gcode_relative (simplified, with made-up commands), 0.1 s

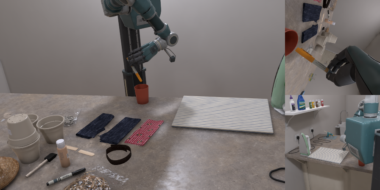R 338 -217 1121, -60 -71 -37, 76 -65 -1, 6, tips 15 34 125, 21 56 126, 4 56 125, -13 53 121, -28 51 109. Camera 1572 -815 1558, -81 42 -41, 49 86 -10

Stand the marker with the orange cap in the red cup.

G91 G1 X1.8 Y2.1 Z-12.0 A0.0 B0.0 C0.0 S0.0
